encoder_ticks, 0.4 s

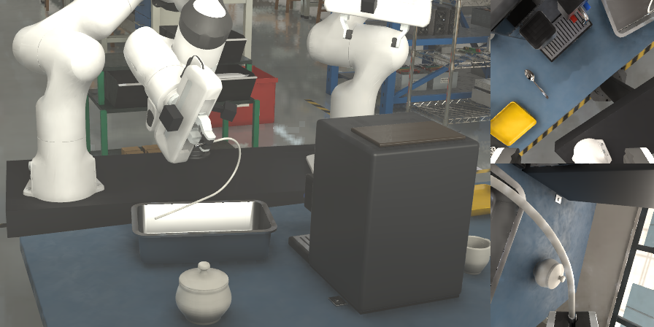R joints 124 56 -91 143 142 31 -7, 547 -128 223, 81 31 -50, 44 26 86, 5. L joints 44 -26 -22 129 -4 71 -191, 475 211 391, 2 -12 -99, -57 -82 9, 80. Camera 1919 -439 652, -91 26 -32, 26 96 3
3456,2680,1017,3675,3668,2402,1969,5,2544,1752,1793,3521,2005,2853,-123,80

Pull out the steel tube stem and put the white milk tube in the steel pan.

3421,2535,1056,3627,3305,2265,2204,0,2544,1753,1794,3521,2005,2853,-122,80
